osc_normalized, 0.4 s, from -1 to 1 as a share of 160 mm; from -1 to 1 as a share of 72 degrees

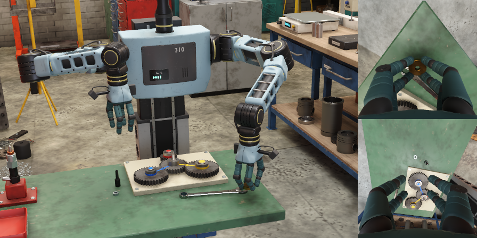R 405 -217 224, 0 0 -100, -98 -21 0, 43, tips 18 -30 131, 19 29 131, -19 29 131, -19 -29 131. L 563 139 50, 0 0 -100, 68 -73 0, 12, tips 19 14 129, 19 -14 130, -19 -15 130, -19 16 130. Base. Camera 1954 -373 796, -92 20 -34, 23 97 -4

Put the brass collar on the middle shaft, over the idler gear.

[0.000, 0.000, 0.000, 0.000, 0.000, 0.000, 0.23, 0.000, 0.000, 0.000, 0.000, 0.000, 0.000, 0.000, 0.000, 0.000, 0.000, 0.000, 0.000, -0.472, -0.376, 0.156, 0.000, 0.000, 0.000, 1.00, 0.000, 0.000, 0.000, 0.000, 0.000, 0.000, 0.000, 0.000, 0.000, 0.000, 0.000, 0.000, 0.000, 0.000, 0.000]
